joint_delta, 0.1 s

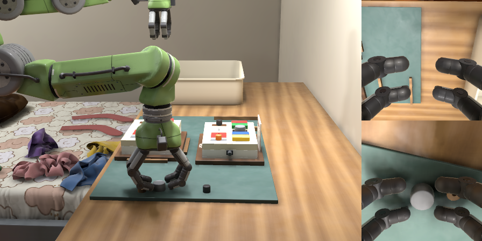R joints 3 1 32 63 140 119 -55, 514 -217 14, 0 0 -100, -98 -21 0, 29, tips 19 -23 131, 18 21 130, -18 21 131, -18 -21 131. L joints 26 -8 89 38 75 -165 -44, 474 385 259, 0 0 -100, 6 100 0, 26, tips 18 21 131, 18 -21 131, -18 -20 130, -18 21 131. Torso joints 770. Base. Camera 610 -1187 430, -5 96 -27, 100 4 -2

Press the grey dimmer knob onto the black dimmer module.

R501499497501503494502497t500502500i500498500m500498499r500502499 L500500500500500500500501i500500500m500500500r500500500 B500500500
